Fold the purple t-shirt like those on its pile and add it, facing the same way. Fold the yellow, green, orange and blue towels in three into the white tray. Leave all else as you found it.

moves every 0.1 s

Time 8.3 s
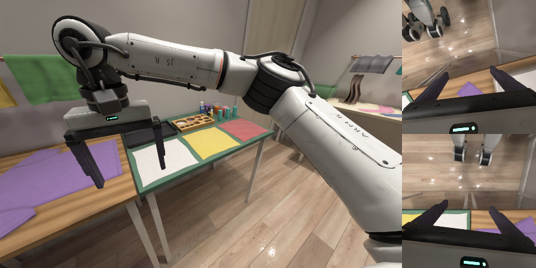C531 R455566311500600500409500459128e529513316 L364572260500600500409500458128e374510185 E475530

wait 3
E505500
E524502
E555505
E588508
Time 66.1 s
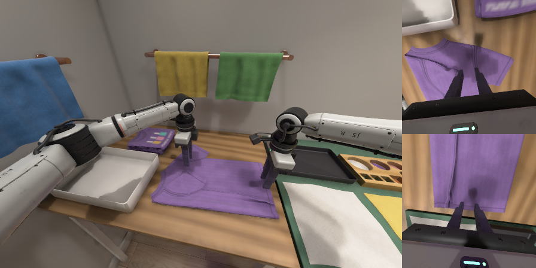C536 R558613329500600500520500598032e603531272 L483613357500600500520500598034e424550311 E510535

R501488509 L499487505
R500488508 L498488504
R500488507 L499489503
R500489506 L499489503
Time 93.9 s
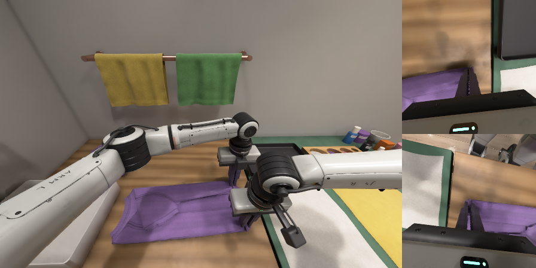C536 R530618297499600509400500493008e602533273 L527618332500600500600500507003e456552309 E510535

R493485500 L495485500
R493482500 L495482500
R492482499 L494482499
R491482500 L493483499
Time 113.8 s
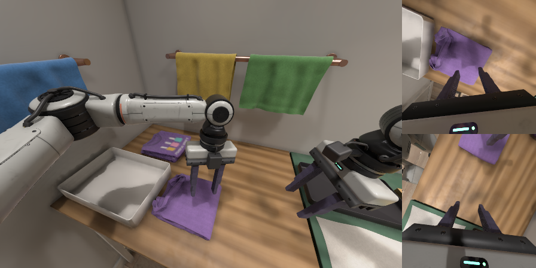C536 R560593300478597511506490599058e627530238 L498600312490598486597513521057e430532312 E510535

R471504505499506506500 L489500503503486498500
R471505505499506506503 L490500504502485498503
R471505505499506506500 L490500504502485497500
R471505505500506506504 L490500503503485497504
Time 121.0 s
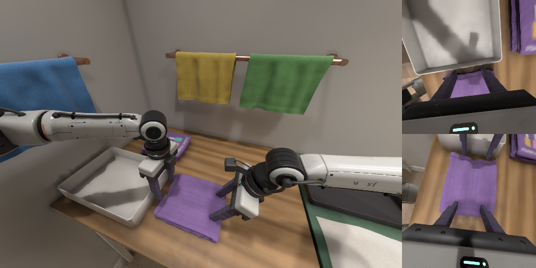C536 R509612307456588516534500594069e607538269 L464611324495600501538500593074e396535301 E510535

R511477497 L503478498500506500500e503487500
R513481496499500498500 L505484498499508501500
R516485495499500497500 L507490497497511501500
R520487495499500496500 L509492497497512501500
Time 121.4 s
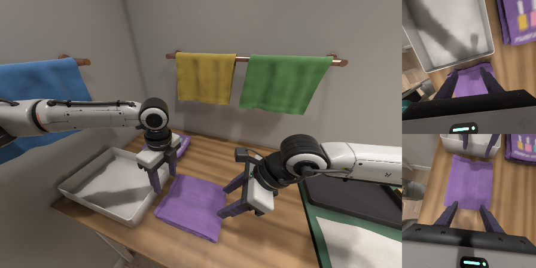C536 R515604306458589516534499594069e611533265 L467604323495600500549503587068e398531302 E510535

R524488495499500495500 L511492496497512501495
R527488495499501495500e512489484 L513493496497513501500
R530488495499501495500e512489482 L515494495497514500500
R532489495499500495500 L517494494498514500500
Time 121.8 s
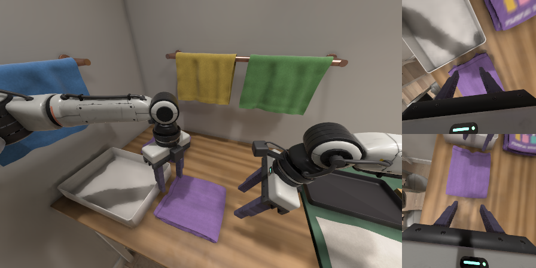C536 R525599304464592515535498594069e616529258 L472601321493600497564506577063e404530305 E510535

R534490495499500495500 L518494494497514501495
R536492495499500495500 L518496494497514501500
R536493496499500495500 L519497493497514501497
R534493496499501494500 L519498493497514501500
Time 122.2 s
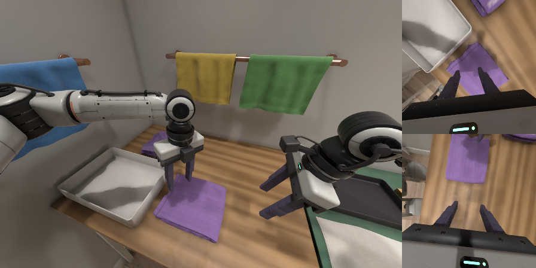C536 R543594301472595514535496594069e623529247 L481598318491599494581511558055e413529308 E510535

R533495496499501494500 L519499493497515501500
R530496496499500495500 L518499494497515501500e522498505
R528497496499500496500 L517500494496514501496e521497504
R527498497499500496500 L517501494496514501500
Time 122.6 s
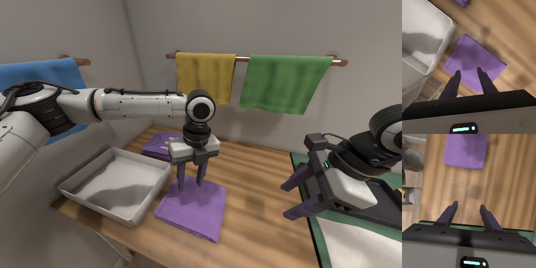C536 R556592299479597513535495593069e626529239 L489598315487599491591515538051e423529310 E510535

R527498498499500496500 L517502494497514501500
R526497498500501496500 L517502494497514501500
R525497498500501496500e504500487 L516503494496514501496
R524498498499500496500e503498489 L516504494496514501500
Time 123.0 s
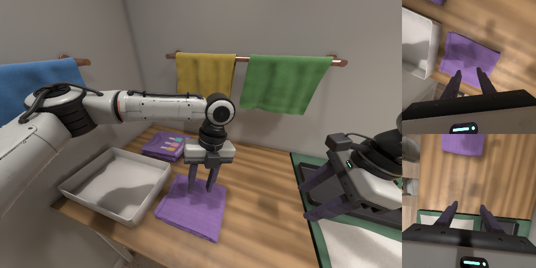C536 R567591298483598513535493593069e628530233 L495599313483598489597519518047e433530311 E510535

R523499498499500497500 L516504495496513501500
R521499499499500497500 L516504495497513501500
R521499499500500496500 L515505495497513501496
R519499499500500496500 L515506495497512501500
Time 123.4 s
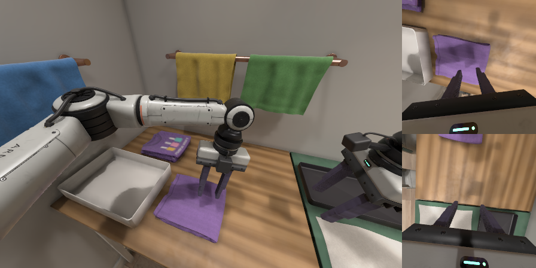C536 R578591297489599512535493593069e630531229 L503601310478597487598521494043e443532311 E510535

R518499500499500497500 L514506495497511501500
R518499500499500497500 L514506496497511501500
R516500500 L513507496498511501497
R515500500500501498500 L512507495498510501500
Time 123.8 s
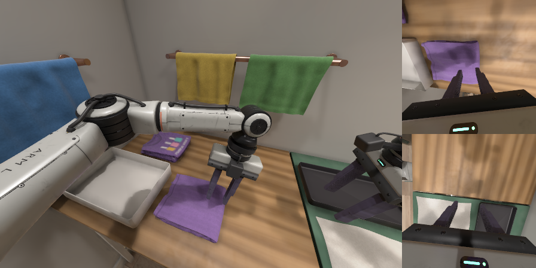C536 R586590297493599511535492594069e630531226 L509604308474596487594522476040e452535310 E510535

R513500500500501497500 L511506496498508501500
R507500500500500498500 L507503498499505500500
R502500500
L500500500
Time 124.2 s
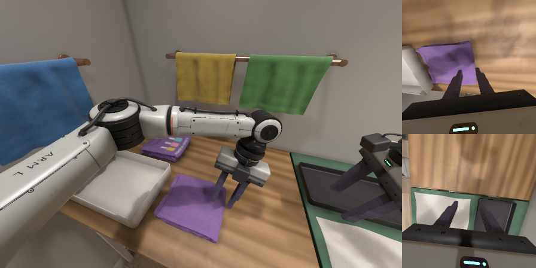C536 R589590297495599511535491593069e630532225 L513605306472595487592523468040e456536309 E510535

hold
R500500500 L500501500
L500506499499500499500e497499500
Re500498500 L500511498499500497500e495503501
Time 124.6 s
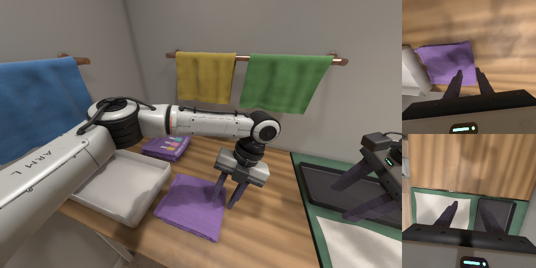C536 R589590297495599511535491593069e630531225 L512606306474596487592521468040e456535309 E510535

L501513498499499496500
L501515498499499496500
L500517499499500497500
L500516500
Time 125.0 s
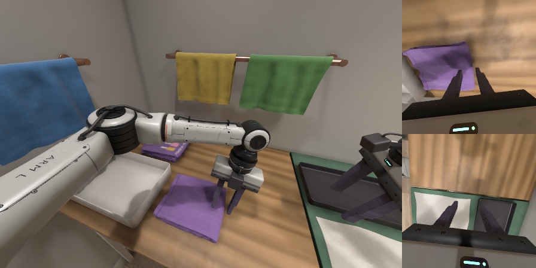C536 R589590297495599511535491593069e630531225 L513614306479597485593516468040e453540310 E510535

L499514500
L499512500
L500507500
L500502500
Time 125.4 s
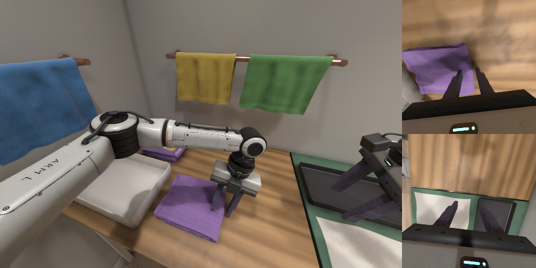C536 R589590297495599511535491593069e630531225 L512618306479597485593516468040e453543310 E510535

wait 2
L500501500
hold
L499502499
hold
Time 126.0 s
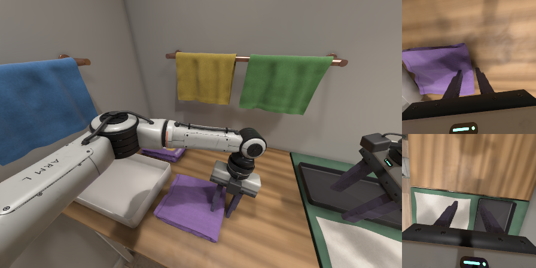C536 R589590297495599511535491593069e630531225 L512619305479597485593516468040e452543311 E510535

L500502500
hold
hold
hold
L499503500
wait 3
L499502500500500500496
hold
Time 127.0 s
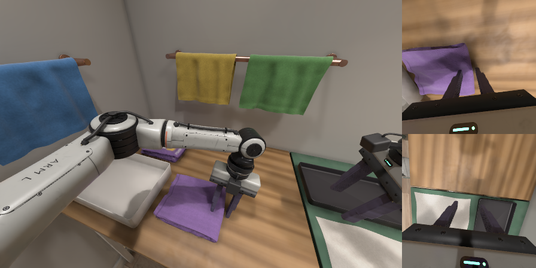C536 R589590297495599511535491593069e630531225 L512619306479597485593515468040e452543311 E510535

L498502500500500501492
L498502500
L498502501500500500494
L497502501
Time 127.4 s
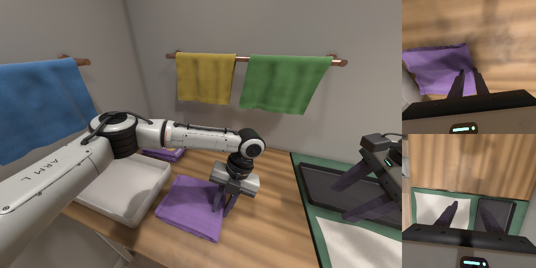C536 R589590297495599511535491593069e630531225 L512619306479597485593516468027e452543311 E510535

L498502501500500500496
L498502501
L498502500499500500496
L498503500
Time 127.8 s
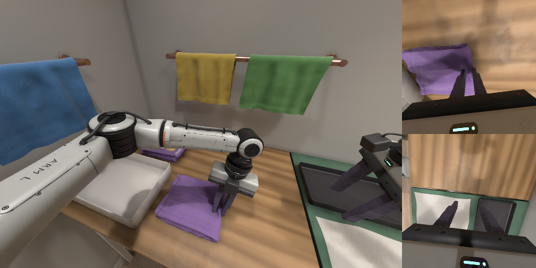C536 R589590297495599511535491593069e630531225 L511619306479597485593516468019e451543311 E510535

L498502501500500500495
hold
L498503501500499500495
hold
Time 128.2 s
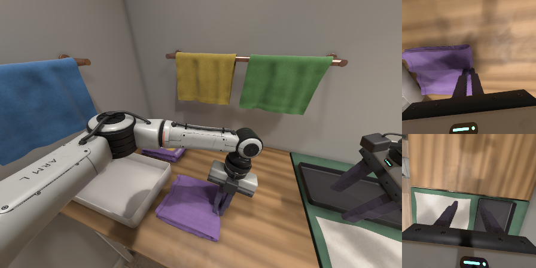C536 R589590297495599511535491593069e630531225 L511619306479597485593516468011e451543311 E510535

L498503500500500500497
L497503501
L497503501500500500497
L497503501
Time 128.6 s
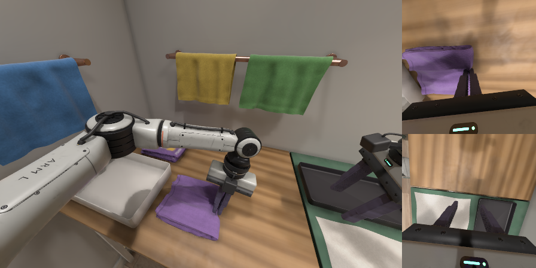C536 R589590297495599511535491593069e630531225 L510619306479597485594516468005e450543311 E510535

hold
L498503501
hold
L498503500499500500490
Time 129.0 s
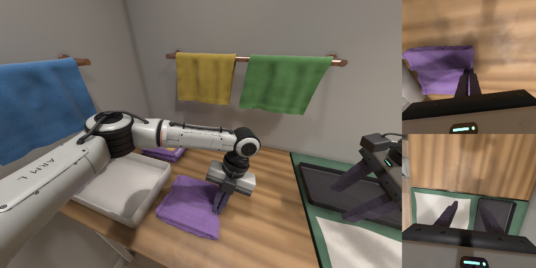C536 R589590297495599511535491593069e630531225 L510619307479597485594516468005e449543311 E510535

hold
L499503500500500500500
hold
hold
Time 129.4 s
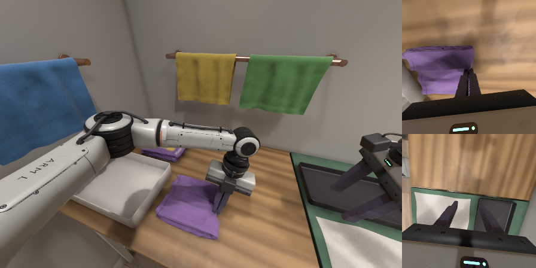C536 R589590297495599511535491593069e630531225 L509619307479597485594515468003e449543311 E510535

hold
L499504500
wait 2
L499503500
R500496500e500495500 L499499500e500497500
R500488500e500488500 L499492500e500490500
R500481500e500482500 L499484500e500483500
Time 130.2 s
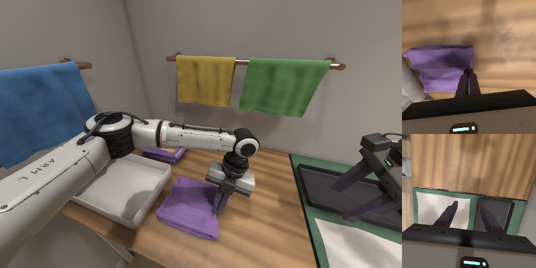C536 R589590297495599511535491593069e630531225 L509619306479597485593515468003e449544311 E510535

R500476500e500478501 L499477500e499478500
R500474500e500477501 L500473500e500476500
R500475500e500477501 L500474500e500476500
R500478500e500477500 L500477500e501477500
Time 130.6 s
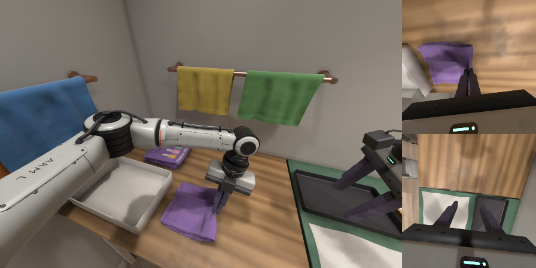C536 R589589297495599511535491593069e630532225 L509618306479597485594515468003e449544311 E510535

R500479500e500478500 L500479501e501478500
R500479500e500479500 L500479500e501479500
R500481500e500480500 L500480500e501480500
R500486500e500481500 L500485500e501483500
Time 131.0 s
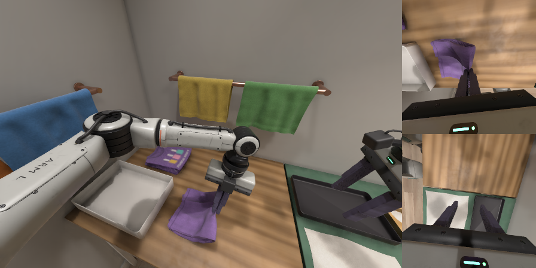C536 R589589297495599511535491593069e630532225 L509618307479597485594515468003e449544311 E510535

R500493500e500488500 Le501490500
hold
hold
hold
hold
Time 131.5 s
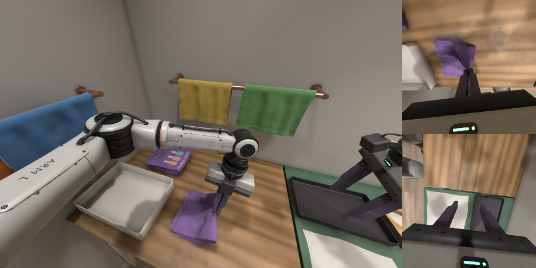C536 R589590297495599511535491593069e630531225 L509620306479597485594515468003e449544311 E510535

L500499500
hold
L500499500
L498493501
L495486502500500498500
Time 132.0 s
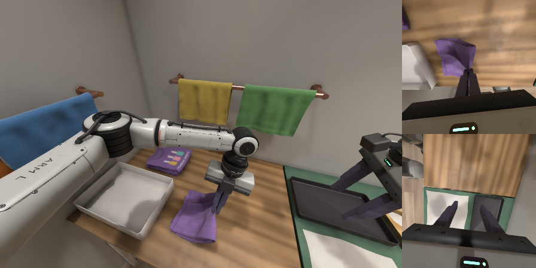C536 R589590297495599511535491593069e630531225 L508618307480597485594515468003e448543311 E510535

L493481503500500497500
L493479503500500498500
L493478503500500498500
L492477503500500497500
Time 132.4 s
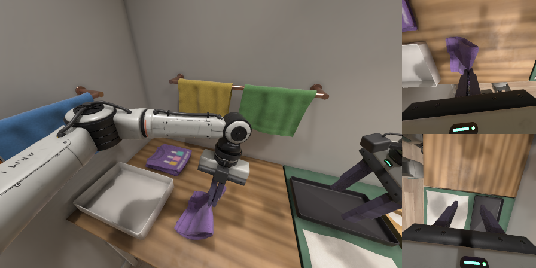C536 R589590297495599511535491593069e630531225 L505608308484598486594511468003e442539312 E510535

R500500500 L492475503500501497500
L493475504500500497500
L494475505500498497500e488486499
L494474505500497498500e488484498
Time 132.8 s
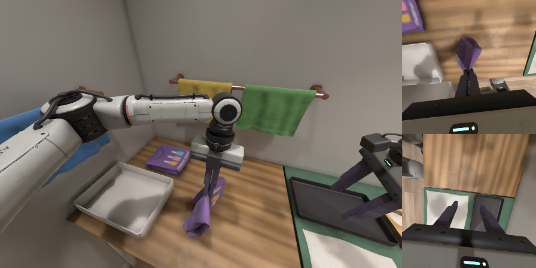C536 R589590297495599511535491593069e630531225 L502597310489598486595506470003e435534312 E510535

L495475506501496498500
L496476507501496498500
L497477508500496498500
L498478509500496499500
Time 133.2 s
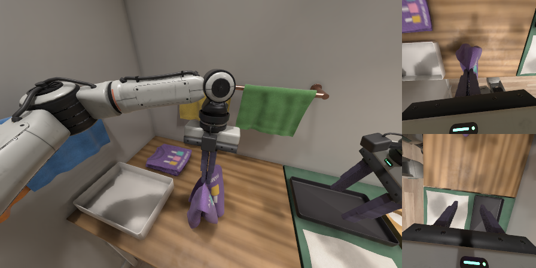C536 R589590297495599511535491593069e630531225 L500586313493599486597503476003e432529311 E510535

L498480509501497499500
L499482508501497499500
L499489505500498499500
hold
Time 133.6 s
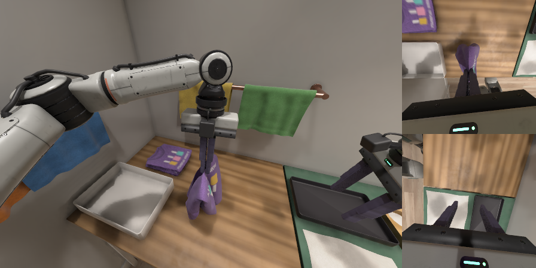C536 R589590297495599511535491593069e630531225 L500580316495599487598502479003e431526310 E510535

hold
hold
hold
hold
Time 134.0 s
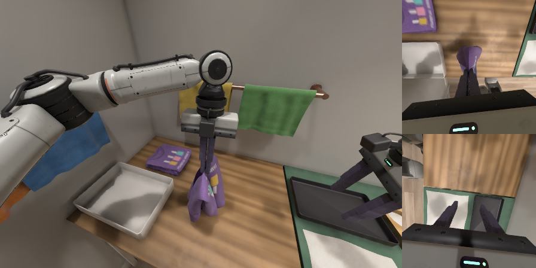C536 R589590297495599511535491593069e630531225 L500580316495599487598502479003e431526310 E510535

hold
hold
hold
L500499500
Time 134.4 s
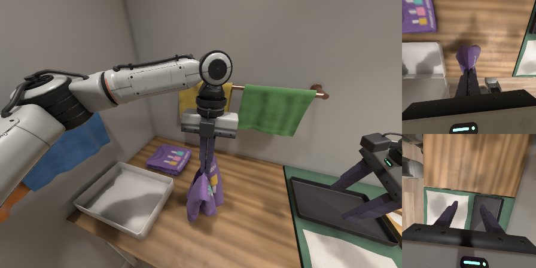C536 R589590297495599511535491593069e630531225 L500580316495599487598502479003e431526310 E510535

hold
hold
hold
hold
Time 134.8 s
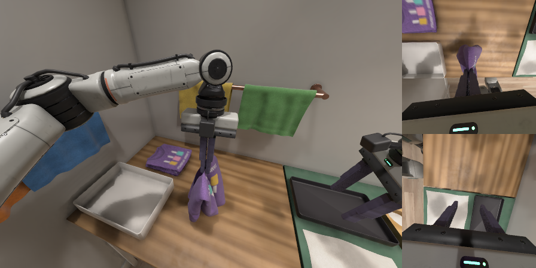C536 R589590297495599511535491593069e630531225 L500580316495599487598502479003e431526310 E510535

hold
hold
hold
hold
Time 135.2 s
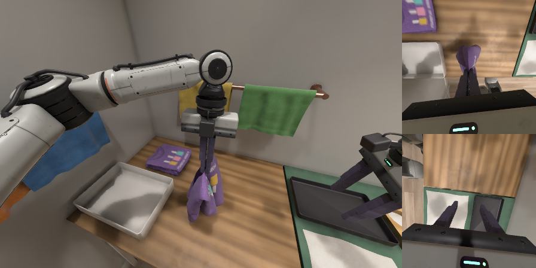C536 R589590297495599511535491593069e630531225 L500580316495599487598502479003e431526310 E510535

hold
hold
hold
hold
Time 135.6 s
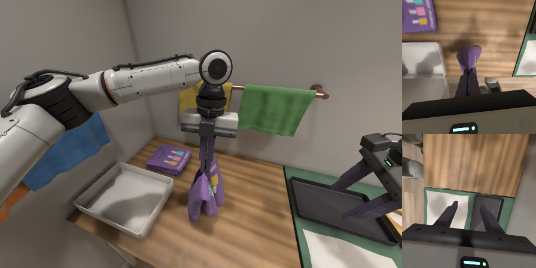C536 R589590297495599511535491593069e630531225 L500580316495599487598502479003e431526310 E510535

hold
hold
hold
hold
